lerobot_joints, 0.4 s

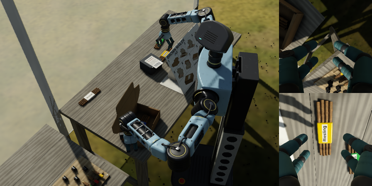R joints 83 87 -106 74 96 -68 8, 383 -602 92, 0 0 -100, 93 -36 0, 65, tips 19 -41 131, 19 41 131, -19 41 131, -19 -41 131. L joints 113 78 -120 119 91 -81 -30, 404 327 190, 0 0 -100, -35 94 0, 30, tips 19 23 131, 19 -23 131, -19 -23 131, -19 23 131. Torso joints 729. Base. Camera 120 1089 1495, 18 -64 -75, -97 -22 -6
{"right_j1.pos": 83.4, "right_j2.pos": 86.5, "right_j3.pos": -106.3, "right_j4.pos": 74.1, "right_j5.pos": 96.4, "right_j6.pos": -67.9, "right_j7.pos": 7.7, "right_grip.pos": 58, "right_thumb_x.pos": 18.6, "right_thumb_y.pos": -40.7, "right_thumb_z.pos": 130.7, "right_index_x.pos": 18.6, "right_index_y.pos": 40.6, "right_index_z.pos": 131.0, "right_middle_x.pos": -18.6, "right_middle_y.pos": 40.7, "right_middle_z.pos": 131.0, "right_ring_x.pos": -18.6, "right_ring_y.pos": -41.0, "right_ring_z.pos": 130.8, "left_j1.pos": 112.9, "left_j2.pos": 77.6, "left_j3.pos": -119.7, "left_j4.pos": 118.5, "left_j5.pos": 90.7, "left_j6.pos": -81.1, "left_j7.pos": -30.0, "left_grip.pos": 27, "left_thumb_x.pos": 18.6, "left_thumb_y.pos": 23.3, "left_thumb_z.pos": 130.7, "left_index_x.pos": 18.6, "left_index_y.pos": -23.2, "left_index_z.pos": 131.3, "left_middle_x.pos": -18.6, "left_middle_y.pos": -23.1, "left_middle_z.pos": 131.3, "left_ring_x.pos": -18.6, "left_ring_y.pos": 23.2, "left_ring_z.pos": 131.2, "t1.pos": 729.3, "forward.pos": 0.0, "left.pos": 0.0, "turn_left.pos": 0.0}

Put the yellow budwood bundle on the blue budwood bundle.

{"right_j1.pos": 83.0, "right_j2.pos": 86.7, "right_j3.pos": -106.4, "right_j4.pos": 73.4, "right_j5.pos": 96.4, "right_j6.pos": -67.4, "right_j7.pos": 6.9, "right_grip.pos": 58, "right_thumb_x.pos": 18.6, "right_thumb_y.pos": -40.9, "right_thumb_z.pos": 130.7, "right_index_x.pos": 18.6, "right_index_y.pos": 40.9, "right_index_z.pos": 131.1, "right_middle_x.pos": -18.6, "right_middle_y.pos": 41.1, "right_middle_z.pos": 131.0, "right_ring_x.pos": -18.6, "right_ring_y.pos": -41.5, "right_ring_z.pos": 130.8, "left_j1.pos": 112.9, "left_j2.pos": 77.6, "left_j3.pos": -119.7, "left_j4.pos": 118.5, "left_j5.pos": 90.7, "left_j6.pos": -81.1, "left_j7.pos": -29.9, "left_grip.pos": 27, "left_thumb_x.pos": 18.6, "left_thumb_y.pos": 23.8, "left_thumb_z.pos": 131.2, "left_index_x.pos": 18.6, "left_index_y.pos": -22.7, "left_index_z.pos": 132.0, "left_middle_x.pos": -18.6, "left_middle_y.pos": -23.7, "left_middle_z.pos": 130.9, "left_ring_x.pos": -18.6, "left_ring_y.pos": 22.7, "left_ring_z.pos": 130.4, "t1.pos": 729.3, "forward.pos": 0.0, "left.pos": 0.0, "turn_left.pos": 0.0}
